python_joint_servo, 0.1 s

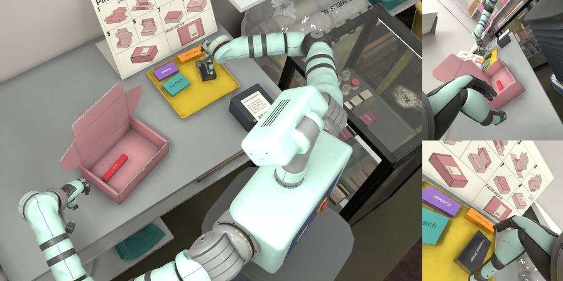R joints 46 70 -54 101 64 -87 111, 520 -387 919, 0 0 -100, 80 -61 0, 81, tips 12 -14 101, 18 90 104, 3 93 104. L joints 34 58 -14 95 131 -101 -22, 462 281 1012, 2 -9 -100, -18 98 -9, 34, tips 13 -16 104, 18 -63 105, 4 -63 105. Torso joints 301. Base. Camera -76 549 2340, 24 -42 -87, -80 -60 7
right.servo_j([0.800, 1.218, -0.939, 1.756, 1.109, -1.518, 1.935])
right.gripper.move(0.081)
right.move_thumb(0.012, -0.014, 0.101)
right.move_index(0.018, 0.090, 0.104)
right.move_middle(0.003, 0.093, 0.104)
left.servo_j([0.600, 1.017, -0.241, 1.657, 2.278, -1.760, -0.387])
left.gripper.move(0.034)
left.move_thumb(0.013, -0.016, 0.104)
left.move_index(0.018, -0.063, 0.105)
left.move_middle(0.004, -0.063, 0.105)
torso.move(0.301)
base.move(0.000, 0.000, 0.000)

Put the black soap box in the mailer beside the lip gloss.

right.servo_j([0.801, 1.217, -0.951, 1.752, 1.101, -1.507, 1.938])
right.move_thumb(0.013, -0.014, 0.101)
right.move_index(0.018, 0.093, 0.102)
left.move_index(0.017, -0.063, 0.105)
left.move_middle(0.003, -0.062, 0.106)
